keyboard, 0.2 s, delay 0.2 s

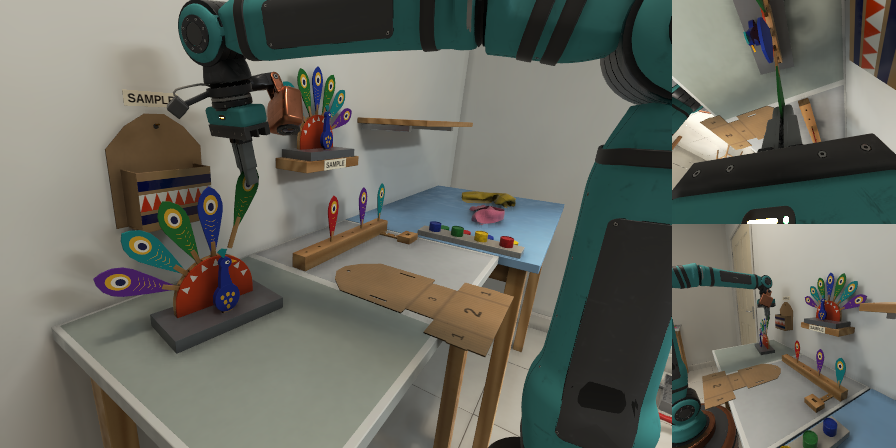R -148 109 617, 15 98 15, -72 0 69, 3. Camera 1150, 1 29 96, 100 -4 0

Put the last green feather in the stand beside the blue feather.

> a1 f7 s2 x3
